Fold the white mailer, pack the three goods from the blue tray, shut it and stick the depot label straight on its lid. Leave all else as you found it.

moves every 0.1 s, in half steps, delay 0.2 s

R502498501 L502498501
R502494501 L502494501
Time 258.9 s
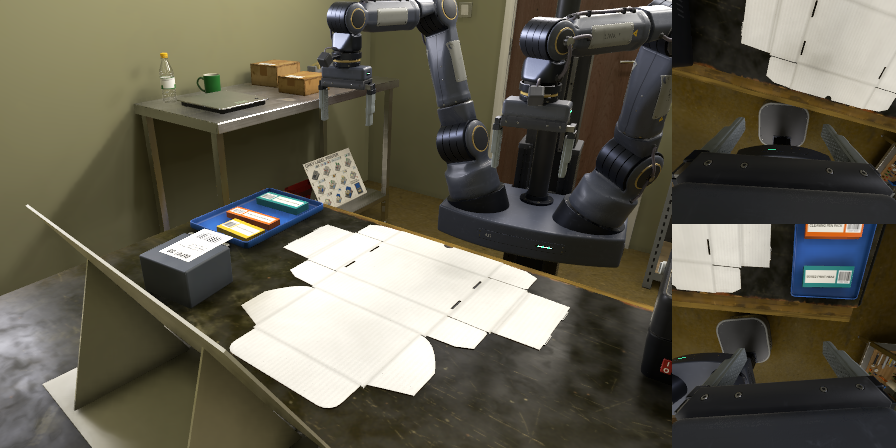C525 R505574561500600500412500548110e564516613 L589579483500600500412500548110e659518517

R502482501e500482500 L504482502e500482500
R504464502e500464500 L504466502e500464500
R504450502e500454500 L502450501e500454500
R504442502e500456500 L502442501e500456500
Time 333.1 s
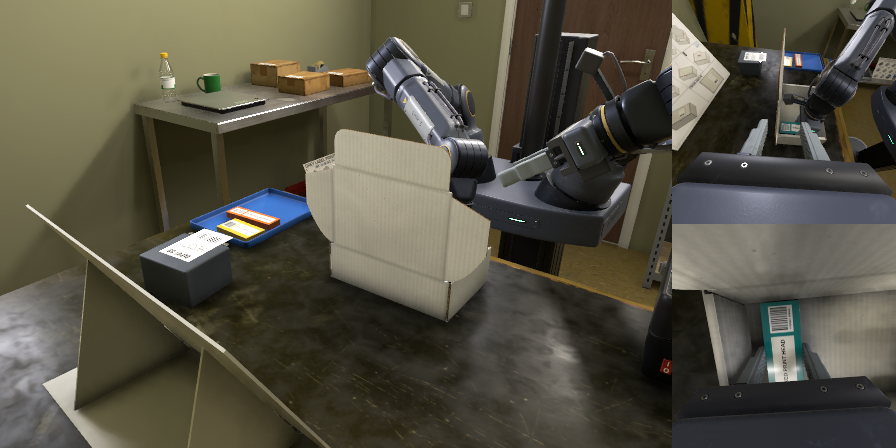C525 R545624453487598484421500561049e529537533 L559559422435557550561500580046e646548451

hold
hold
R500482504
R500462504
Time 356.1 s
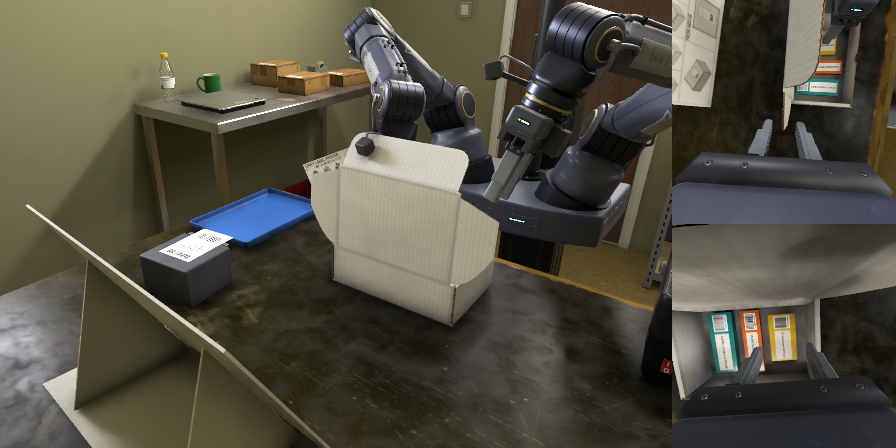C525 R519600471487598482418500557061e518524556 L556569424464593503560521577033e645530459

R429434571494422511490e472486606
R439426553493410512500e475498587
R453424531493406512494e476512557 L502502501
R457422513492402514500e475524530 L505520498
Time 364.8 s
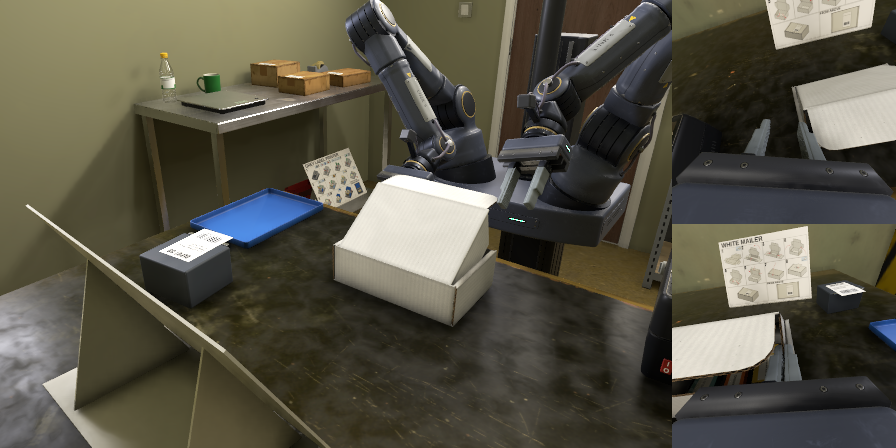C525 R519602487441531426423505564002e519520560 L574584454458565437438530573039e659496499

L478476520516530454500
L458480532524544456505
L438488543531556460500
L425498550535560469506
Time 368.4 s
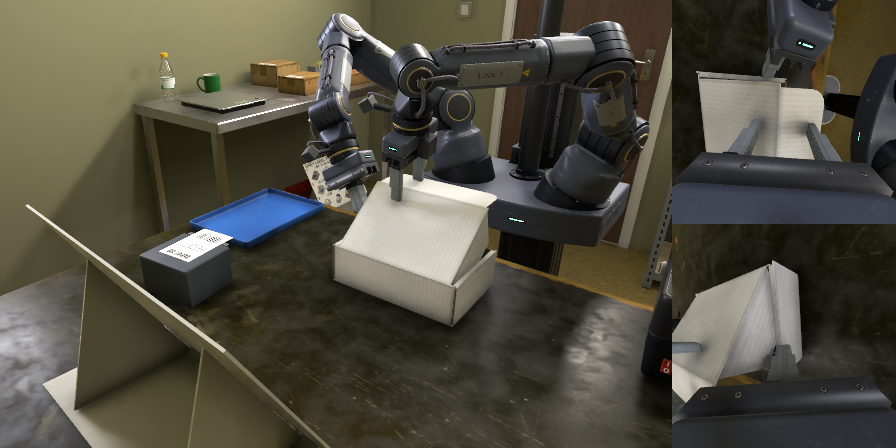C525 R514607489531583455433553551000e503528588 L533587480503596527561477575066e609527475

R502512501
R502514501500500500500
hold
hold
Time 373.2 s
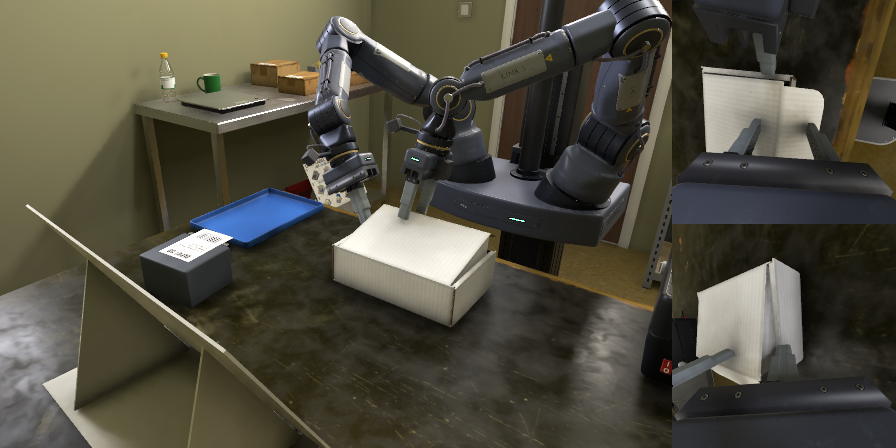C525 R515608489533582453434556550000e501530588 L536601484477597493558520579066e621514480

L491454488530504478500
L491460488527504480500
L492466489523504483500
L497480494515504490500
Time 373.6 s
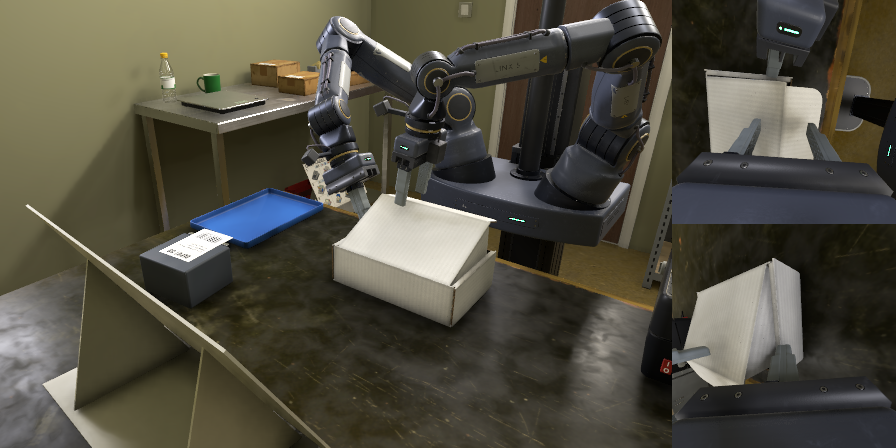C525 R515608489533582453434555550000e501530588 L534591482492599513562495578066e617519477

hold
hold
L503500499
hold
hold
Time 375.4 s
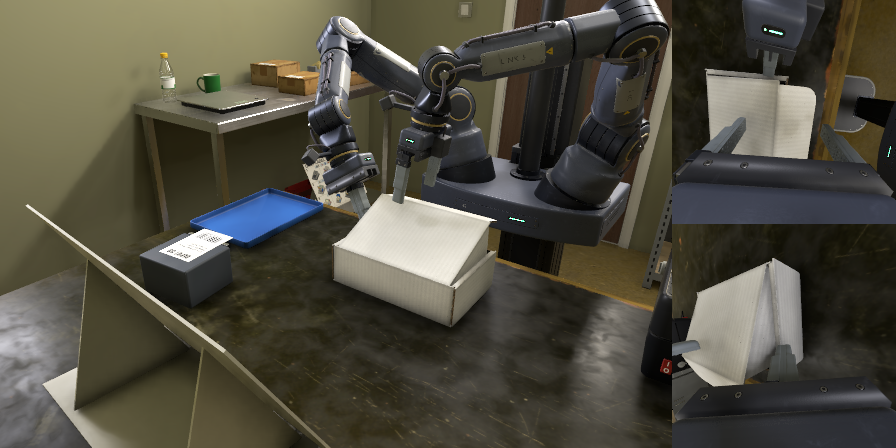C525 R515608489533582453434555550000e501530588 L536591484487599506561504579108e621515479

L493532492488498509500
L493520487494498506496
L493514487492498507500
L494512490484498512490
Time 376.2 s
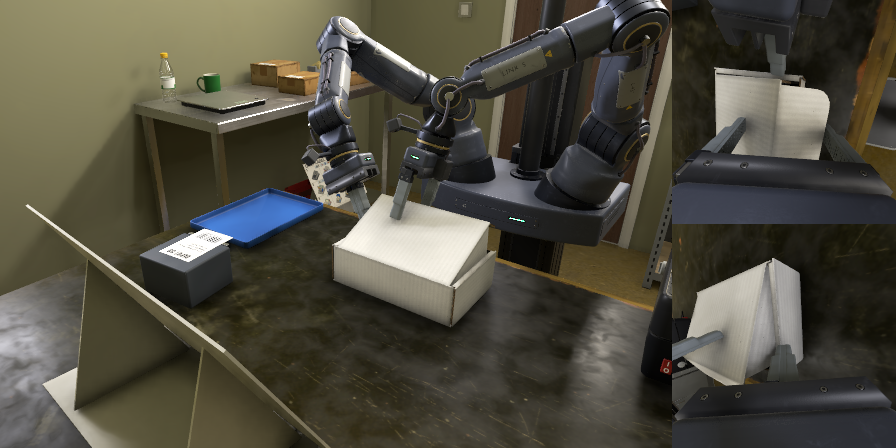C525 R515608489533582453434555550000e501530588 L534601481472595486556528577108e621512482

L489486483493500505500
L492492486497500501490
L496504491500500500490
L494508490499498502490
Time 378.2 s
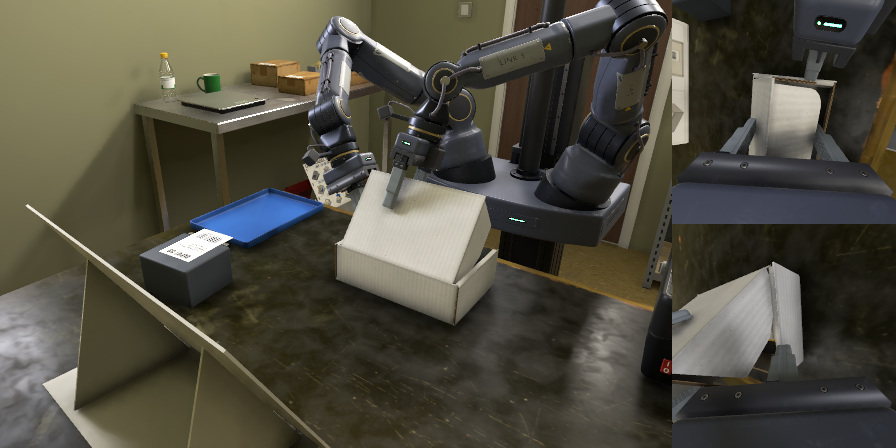C525 R515608489533582453434556550000e501530588 L528593473469593482555533577078e620513481

L510516515515502490490
hold
hold
hold
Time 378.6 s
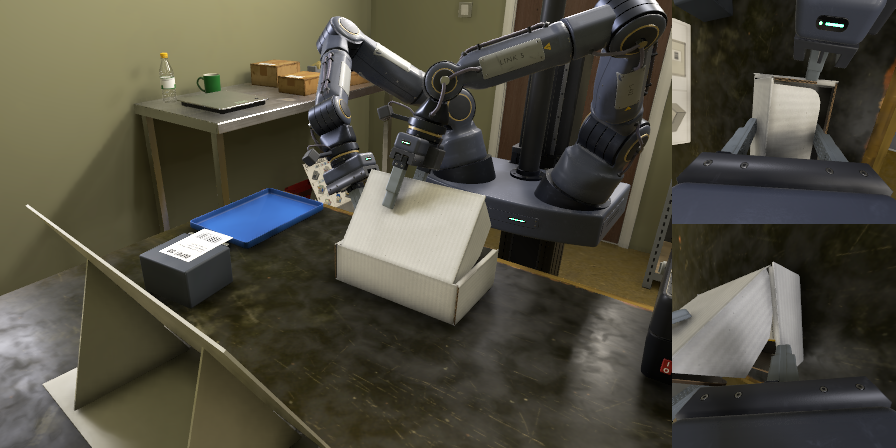C525 R515608489533582453434556550000e501530588 L528593473469593481555534577077e620513482

hold
hold
L511516517516502491531
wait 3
L505484503505500496500
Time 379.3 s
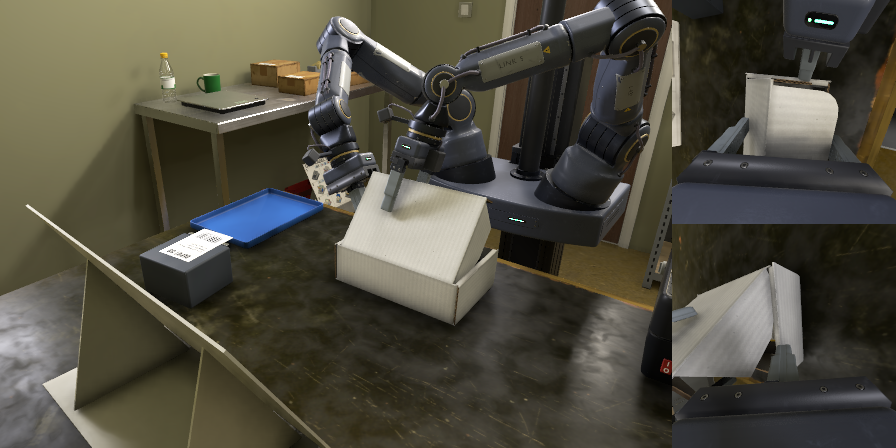C525 R515608489533582453434556550000e501530588 L529595475472595485556529578106e620514481

L510456507506500494500
L514432512511502492500
L515424518517502489500
L515430515524504481492
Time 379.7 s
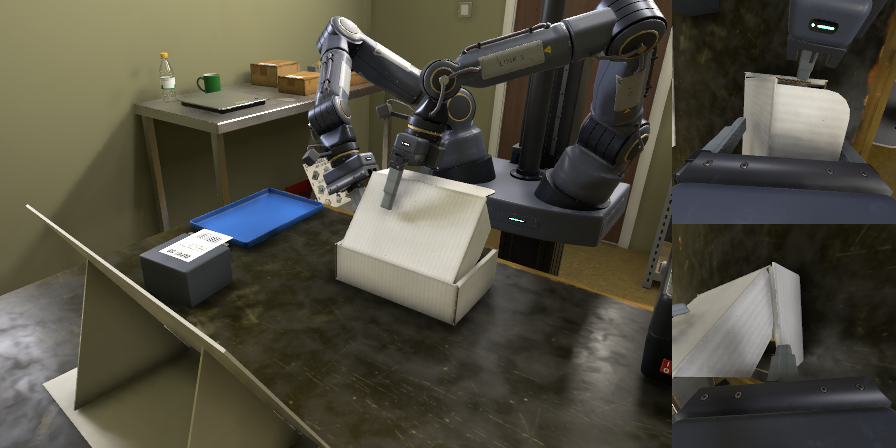C525 R515608489533582453434556550000e501530588 L530591475475596489557524579108e620514480

L510444515530506478500
L504470505538506473467
L496498495542506468500
L494516490540508469500
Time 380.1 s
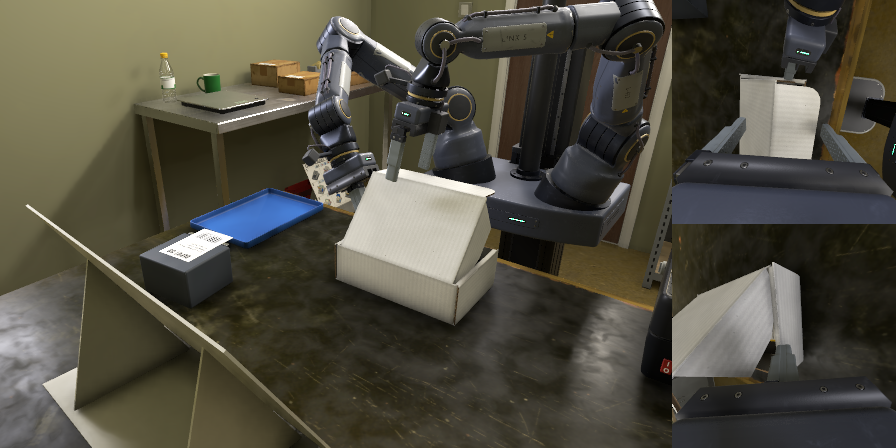C525 R515608489533582453434556550000e501530588 L532577478486599505561504579107e618515480

L497514496523504483500
hold
L504500502
L503502499498500499500
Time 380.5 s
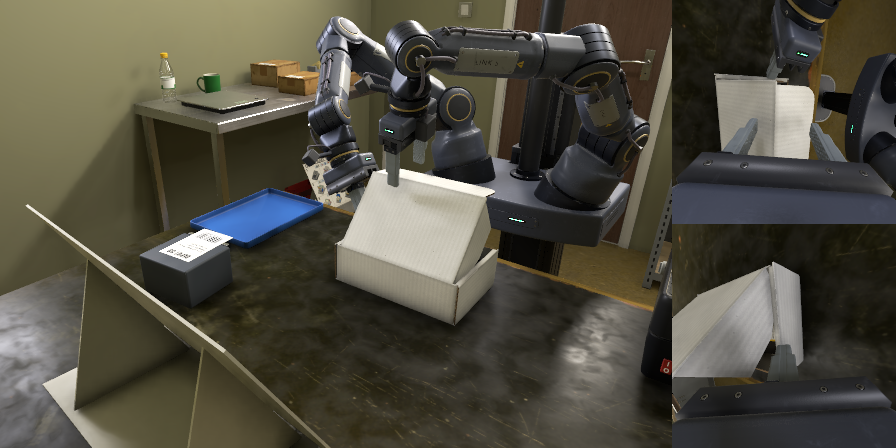C525 R515608489534582453434556550000e501530588 L531578477506595530562473574075e604528478

hold
hold
L503516504495500504497
L504532505491498509500
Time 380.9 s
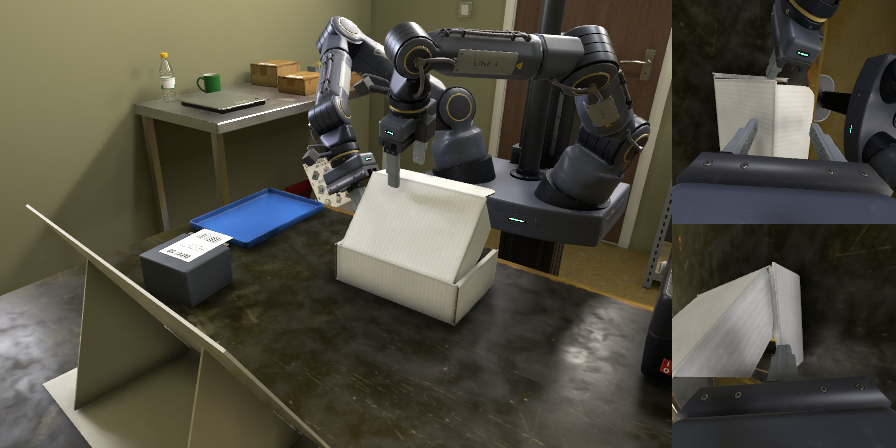C525 R515608489533582453434556550000e501530588 L531578477506595530562473574075e604529479

L507532504484496512500
L505524503480496516500
L502518501477496517494e540470497
L501518498477496517490
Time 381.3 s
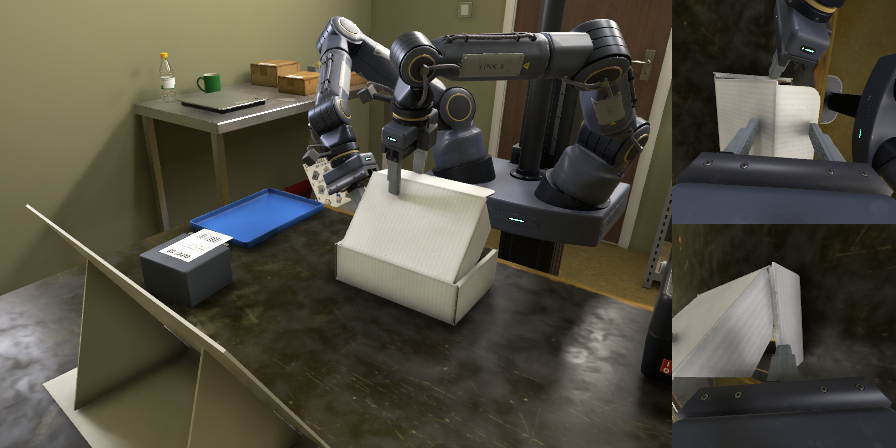C525 R515608489533582453434556550000e501530588 L532583478501597524562481576072e608525477

L499516497480496516500
L500516496481496515495
L497516496481498515500
L497518496481498515495
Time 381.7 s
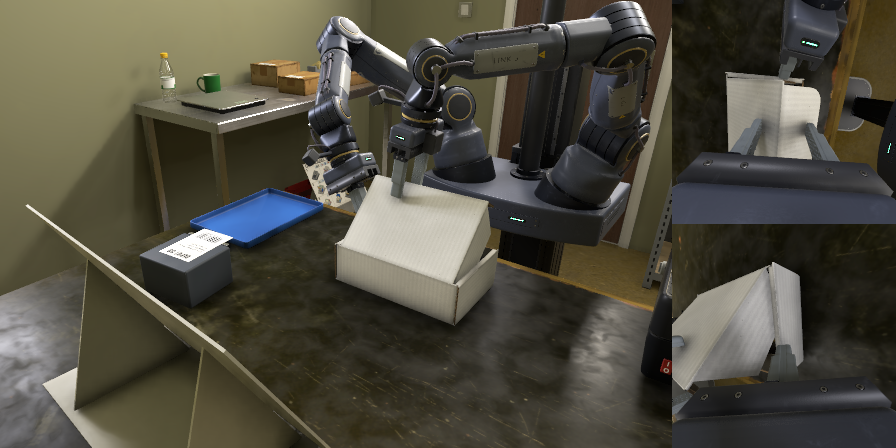C525 R515608489533582453434556550000e501530588 L532587478488599508561501579062e616519477

L498516495483498511500
L498516495485498510494
L497514494488498509496
L497514496491498509500
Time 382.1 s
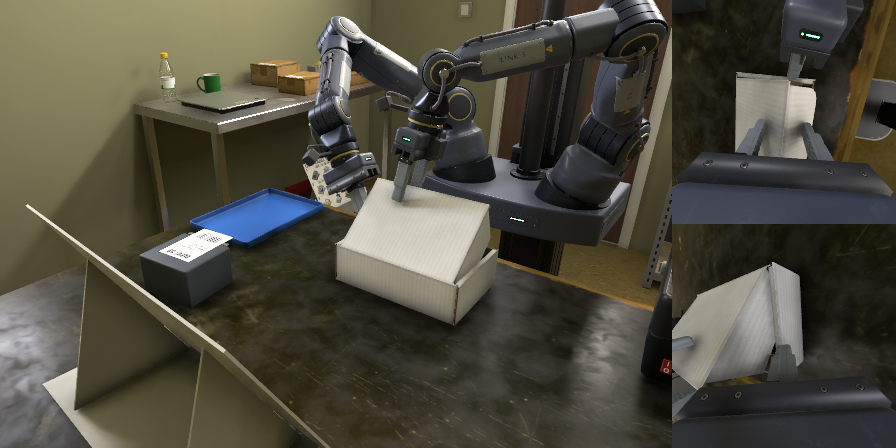C525 R515608489533582453434556550000e501530588 L531590477479598495559517579053e620515479

L497510496493498505500
L497508496493498505500
hold
hold
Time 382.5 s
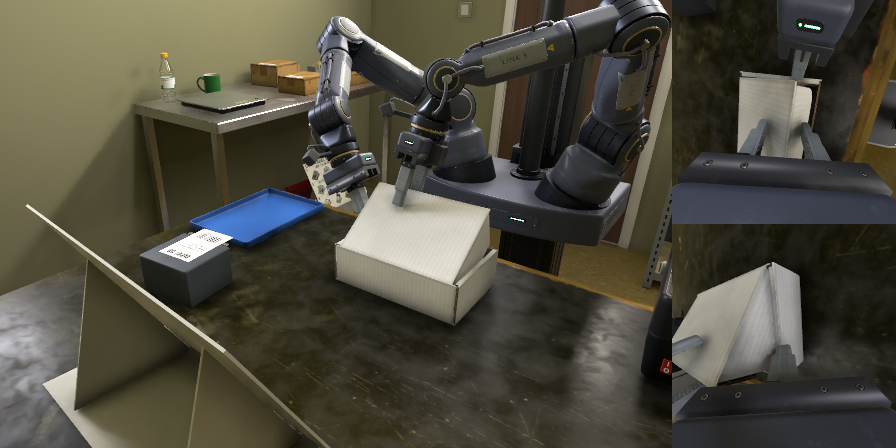C525 R515608489533582453434555550000e501530588 L531593476474596489556525579048e621513481

hold
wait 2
L502506501
L504512505496500503500
L505516507495500504500
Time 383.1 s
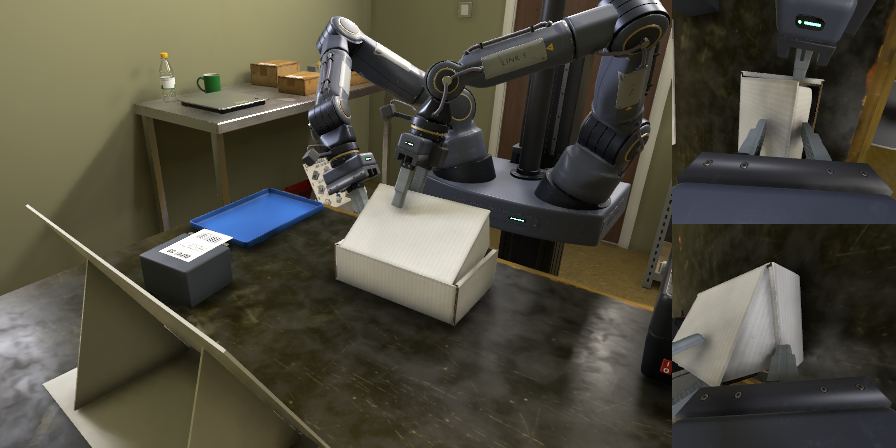C525 R515608489533582453434556550000e501530588 L531593476473595487556527579049e621513481

L505516507494500506500
L506518506493498505500
L506518506493498505500
L506520506494498503500
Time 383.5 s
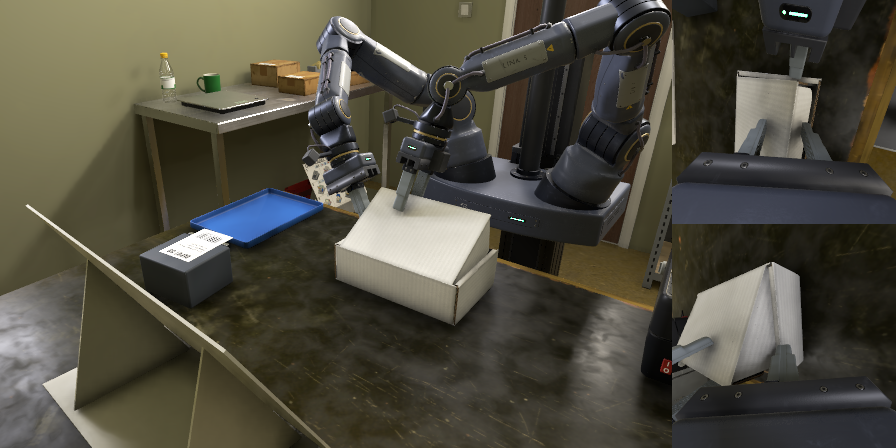C525 R515608489533582453434556550000e501530588 L532596477471594484555530578050e622512482

L506518506497500501520
L511516513511502492500
L515512519526504482530
L517512523528504479500
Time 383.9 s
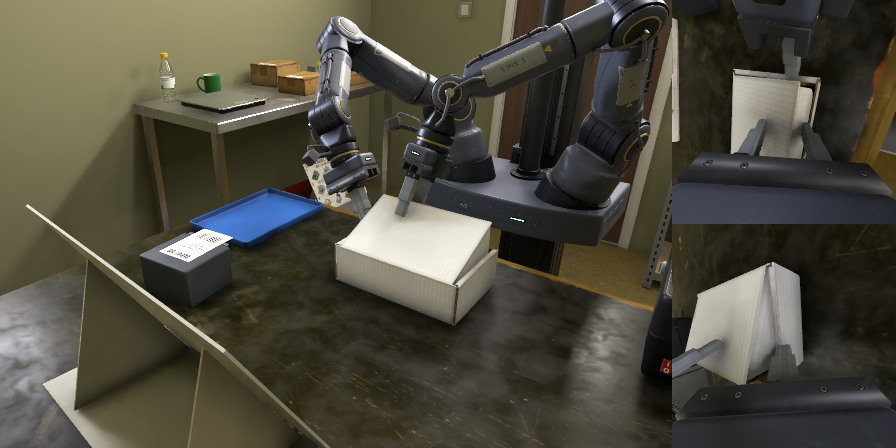C525 R515608489533582453434556550000e501530588 L533600479468593480554535577050e621511484

L517514523522504485500
L514514517516504488500
L510516510514502492500
L507516508511502492500
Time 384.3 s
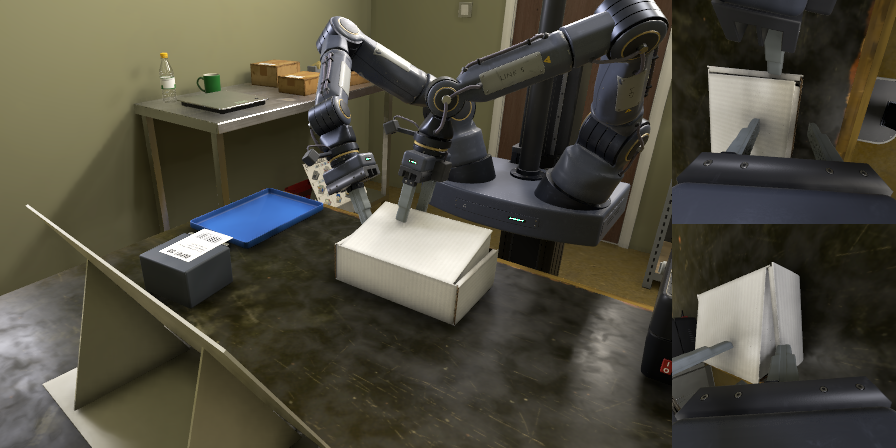C525 R515608489533582453434556550000e501530588 L535602483479598496559516579076e620515479

L507518508508502493500
L505516507
L506514506503500499500
L504512505
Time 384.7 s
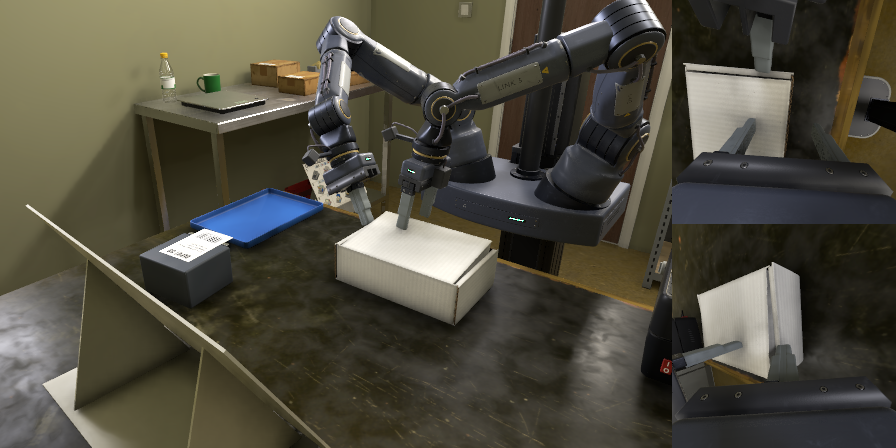C525 R515608489533582453434556550000e501530588 L537605484485599503560507579080e618518477

L504512502
hold
hold
hold
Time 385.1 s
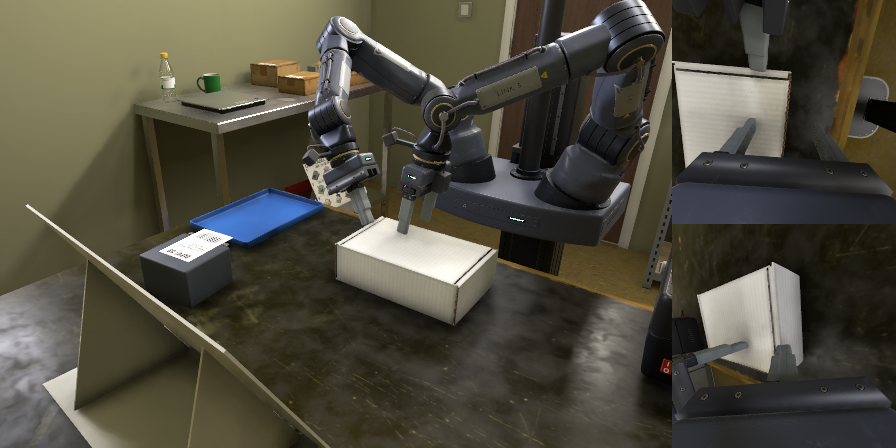C525 R515608489533582453434556550000e501530588 L537608485485599504561506579080e618519476

R488476509502498505500 L505466491503500499485
R474442515500494512512 L509436475504500502469
R463424509498476533500 L515438447508500507500
R458432502496458553523 L522466421510500510460
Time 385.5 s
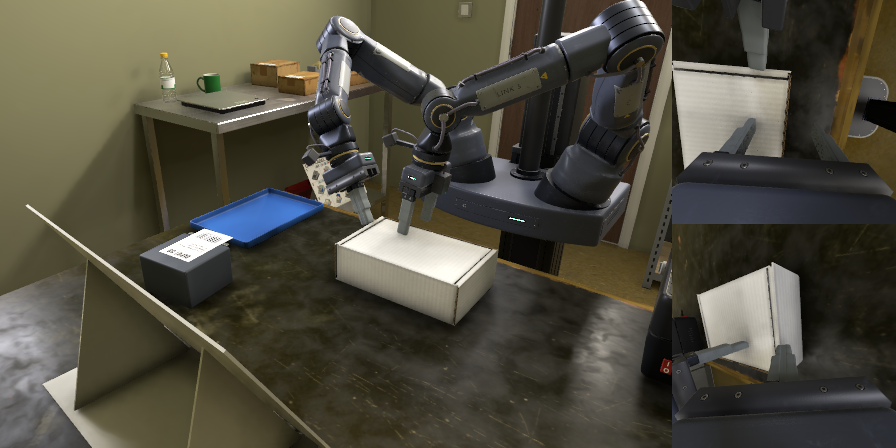C525 R514607489533582454433555550000e502529589 L537607484486599505561505579080e618519476

R454446493497448564500 L525486404512500511466
R447454492498446567510 L526488402512500511464
R441460495496448566500e515482497 L527486405512502511500e535536460
R433466498495446568503e511490506 L525486404512502511476e531540460
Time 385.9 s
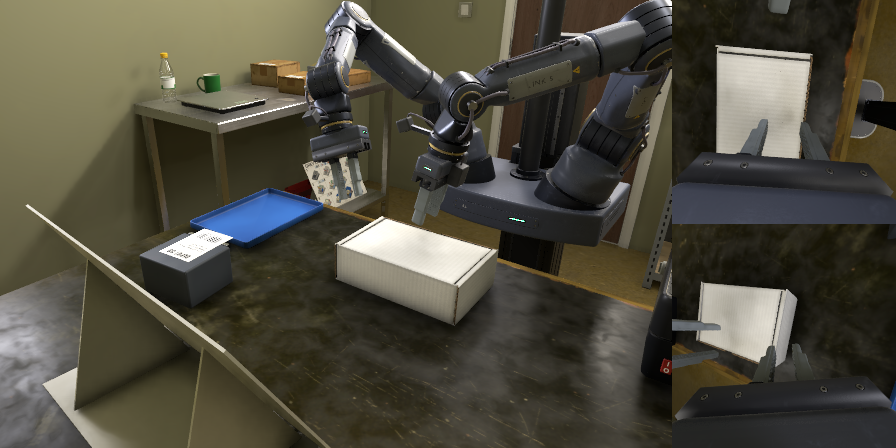C525 R506595490520588458412535533023e508521590 L540598472481598510560504580046e628519471

R419478499495446568500 L525488404512500511500e523544462
R406488501496446566500 L522488414510500510500
R392498502496446566500 L516492445
R386504504494448565500 L505496482
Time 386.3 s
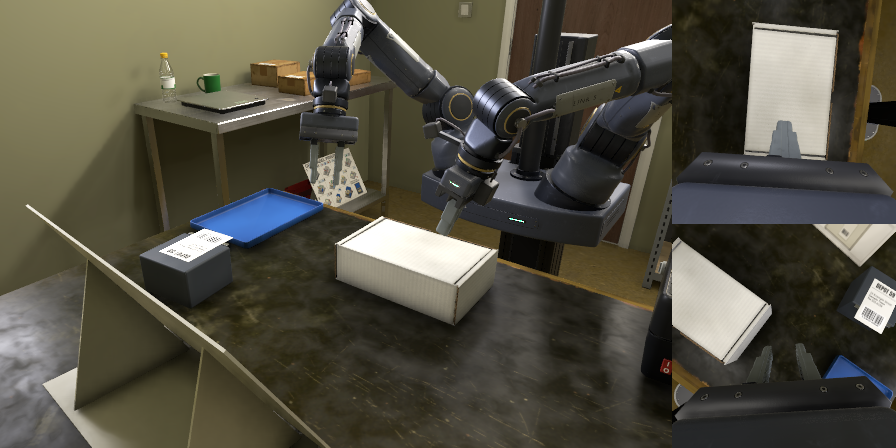C525 R491587489489590457402483491034e510518590 L545595449473594520561501579000e634527463

R384508508494448565500 L500498500500500500500
R383514505494448565500 L501500503
R394530494491456559500
R415546485488468548500e462558500
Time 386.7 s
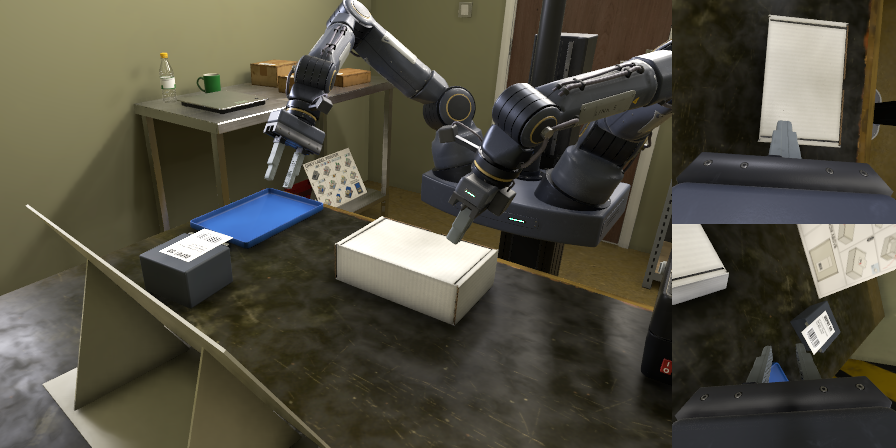C525 R470587490469580448425446461034e507521595 L547594442470593523561500579000e635530461

R443558476487482532500e469550478
R466566470486492517500e477542463
R490546476489498508500
R500524491
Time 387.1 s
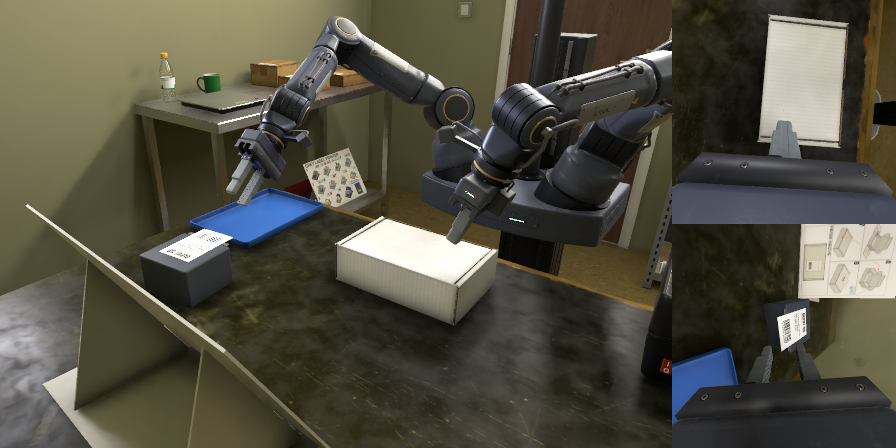C525 R448596488457561433468420449034e500532595 L547594442470593523561500579000e635530461

hold
hold
hold
R490514481
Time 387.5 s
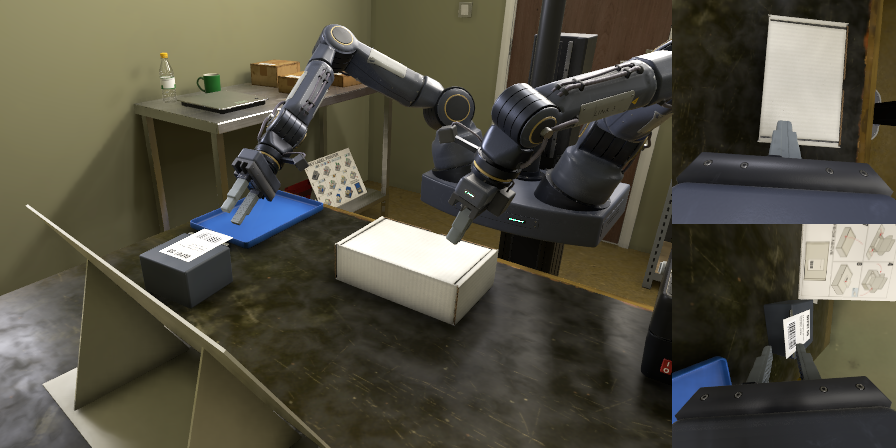C525 R446602485456556430471417452034e499535592 L547594442470593523561500579000e635530461

R476526464
R473526458
R479512463500502500486
R486502476
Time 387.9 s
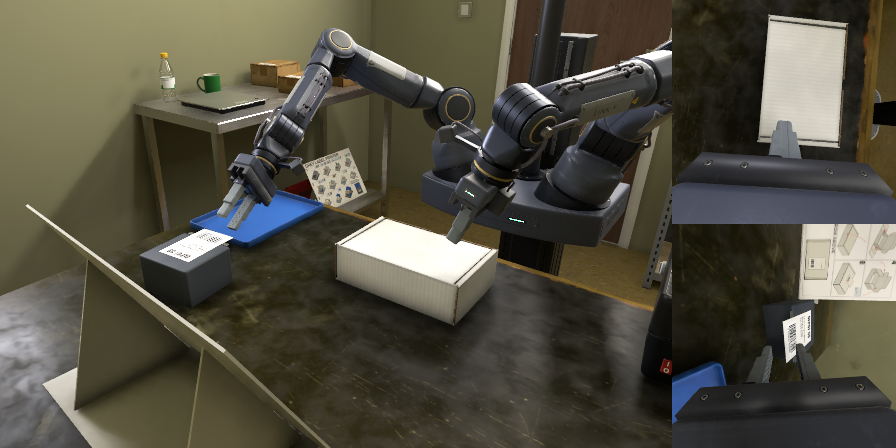C525 R444605481456556430471417452034e497538588 L547594442470593523561500579000e635530461

R492496485500500500475
R497492494
R499488497499500502467
hold
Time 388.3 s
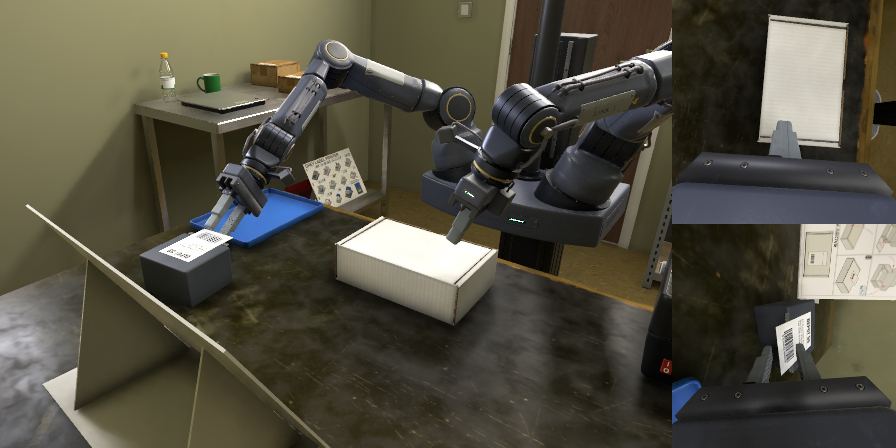C525 R440607475456556430470417452033e495544583 L547594442470593523561500579000e635530461

R502496501500500500500
hold
R504508505
R502496501
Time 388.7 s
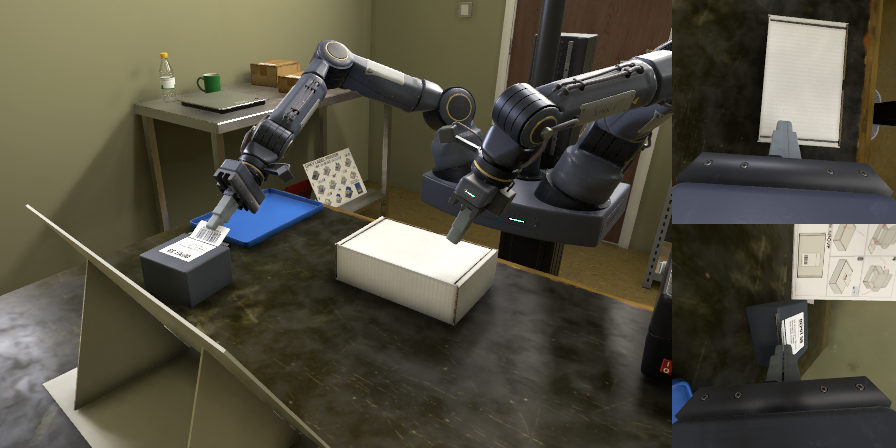C525 R439604474455555429471416454000e496543582 L547594442470593523561500579000e635530461

R499482497
R498460492
R496442491
R506426501494500503500
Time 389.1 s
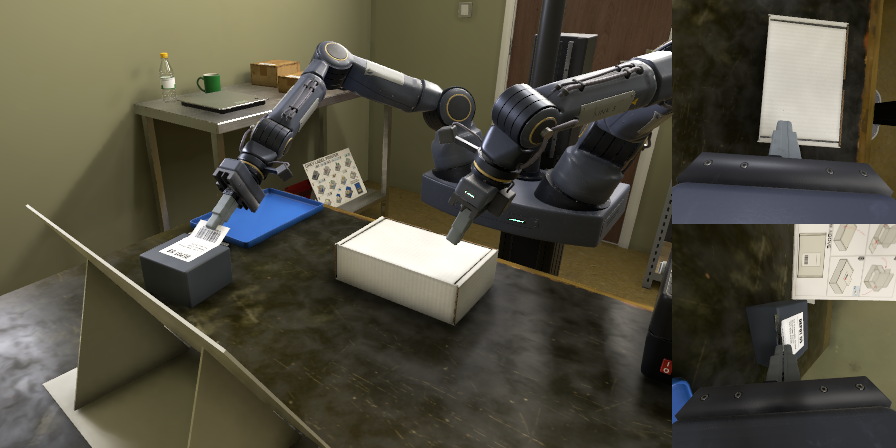C525 R439603474456556430470417453000e495544583 L547594442470593523561500579000e635530461

R518416512490500506500
R551428512490502506500e532430517
R579452505493502505500e535432510
R602474496495502504500e527452510
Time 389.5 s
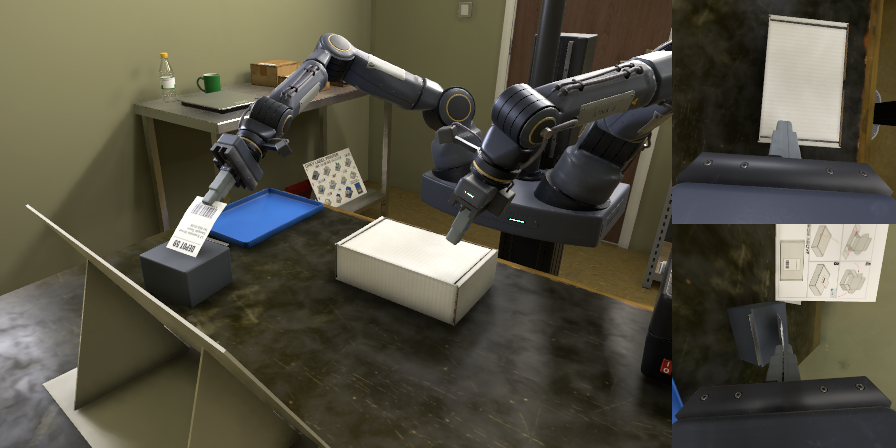C525 R440589474455553428472415456000e498538586 L547594442470593523561500579000e635530461

R612492495496502503500e516476509
R617498493495504502500e504492505
R626498491494504503500
R631496489494504503500
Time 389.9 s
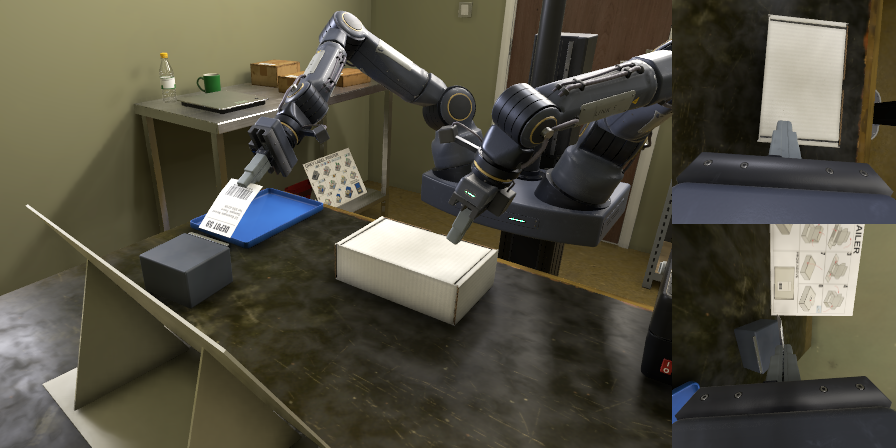C525 R459583474452548427474412459000e504527588 L547594442470593523561500579000e635530461

R635498491496504503500
R635498491496504503500
R633500490496504503500
R635500491495502502500
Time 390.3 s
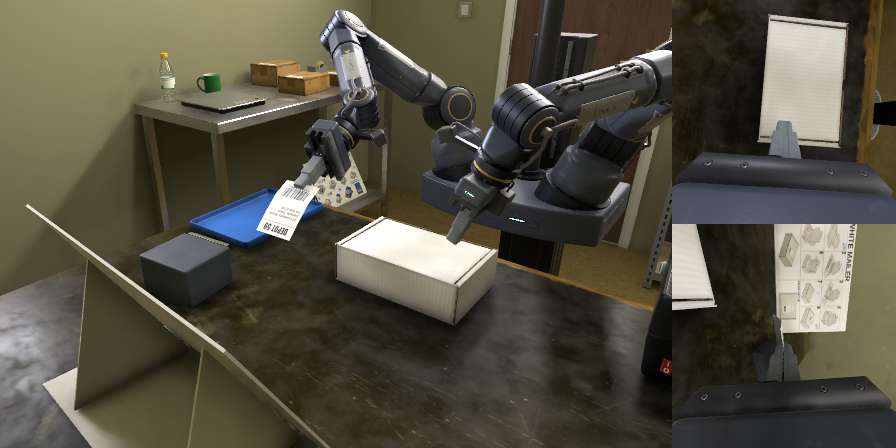C525 R485583471448544427475410463000e504526586 L547594442470593523561500579000e635530461

R630498491495504504500e519508424
R632500492495504504500e525512411
R630502491496504503500e536512404
R617514493495504504500e539518403
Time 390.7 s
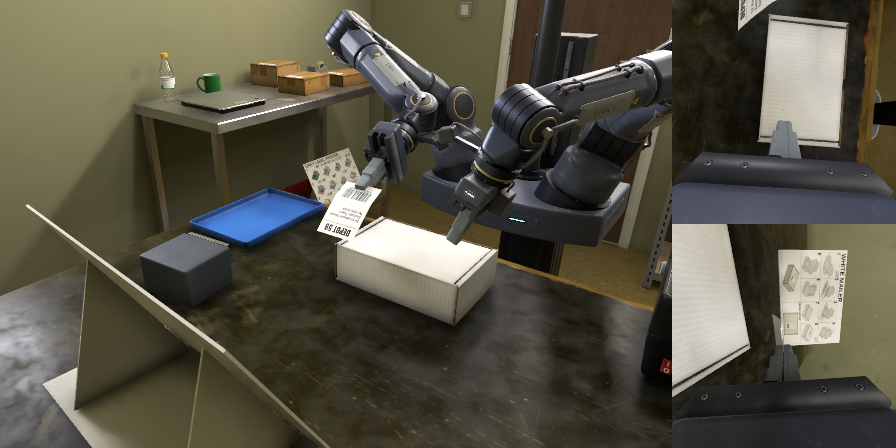C525 R513582469446540426476409467000e507526572 L547594442470593523561500579000e635530461

R590540499493502505500
R554548502493502505500
R523528503
hold
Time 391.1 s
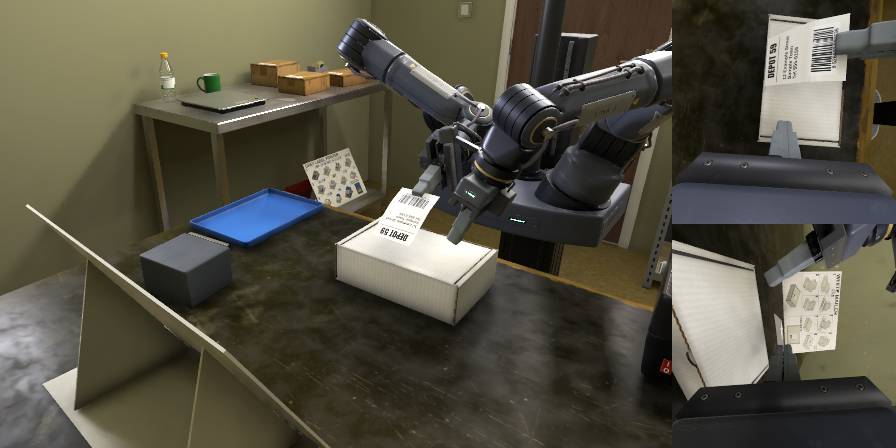C525 R536586467443536426478407471000e514530553 L547594442470593523561500579000e635530461

hold
hold
R499500502
R499502502 L499500502
